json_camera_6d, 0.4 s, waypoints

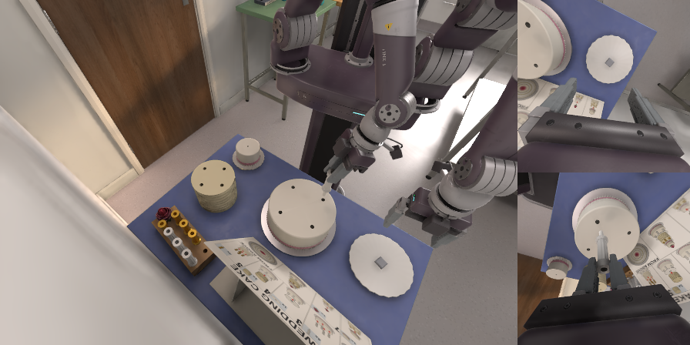R 197 4 636, -33 59 74, 7 80 -60, 23. L 354 134 548, 0 60 80, 88 38 -28, 94. Base. Camera 765, 0 -60 -80
{"right": {"position": [0.197, 0.004, 0.636], "rotation": [0.943, 0.147, 0.298, 0.066, 0.797, -0.600], "gripper": 0.023}, "left": {"position": [0.354, 0.134, 0.548], "rotation": [0.469, -0.706, 0.530, 0.883, 0.378, -0.278], "gripper": 0.094}, "base": [0.000, 0.000, 0.000]}

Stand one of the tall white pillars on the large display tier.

{"right": {"position": [0.210, 0.002, 0.641], "rotation": [0.946, 0.188, 0.264, 0.008, 0.802, -0.598], "gripper": 0.018}, "left": {"position": [0.354, 0.134, 0.548], "rotation": [0.469, -0.706, 0.530, 0.883, 0.378, -0.279], "gripper": 0.094}, "base": [0.000, 0.000, 0.000]}
